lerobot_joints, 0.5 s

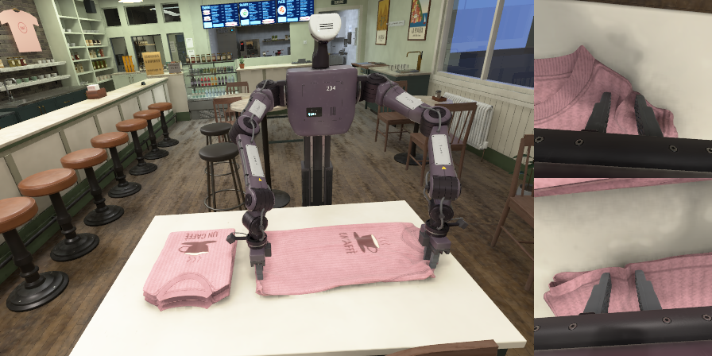R joints 77 18 -125 41 -52 19 30, 598 -261 15, 0 0 -100, -100 -6 0, 30. L joints 70 35 -103 52 -60 2 22, 555 327 14, 0 0 -100, 100 6 0, 30. Torso joints 832. Base. Camera 1413 -145 752, -91 -8 -42, -5 100 -7
{"right_j1.pos": 76.5, "right_j2.pos": 18.3, "right_j3.pos": -125.4, "right_j4.pos": 41.0, "right_j5.pos": -51.9, "right_j6.pos": 19.0, "right_j7.pos": 30.3, "right_grip.pos": 27, "left_j1.pos": 70.0, "left_j2.pos": 35.2, "left_j3.pos": -103.4, "left_j4.pos": 51.8, "left_j5.pos": -60.2, "left_j6.pos": 2.1, "left_j7.pos": 22.2, "left_grip.pos": 27, "t1.pos": 832.3, "forward.pos": 0.0, "left.pos": 0.0, "turn_left.pos": 0.0}

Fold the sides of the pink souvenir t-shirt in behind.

{"right_j1.pos": 76.1, "right_j2.pos": 17.8, "right_j3.pos": -125.6, "right_j4.pos": 40.1, "right_j5.pos": -51.8, "right_j6.pos": 19.3, "right_j7.pos": 30.2, "right_grip.pos": 19, "left_j1.pos": 69.6, "left_j2.pos": 35.3, "left_j3.pos": -103.4, "left_j4.pos": 51.8, "left_j5.pos": -59.5, "left_j6.pos": 1.8, "left_j7.pos": 22.1, "left_grip.pos": 19, "t1.pos": 831.9, "forward.pos": 0.0, "left.pos": 0.1, "turn_left.pos": 0.0}
